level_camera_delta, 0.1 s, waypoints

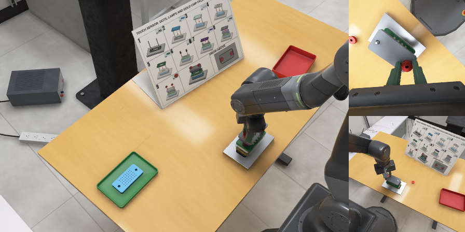R 224 965 658, 0 100 0, 7 0 -100, 23. Base. Camera 1863, 0 80 60, 100 0 0

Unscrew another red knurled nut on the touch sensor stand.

R500501500500467500496 B500499500
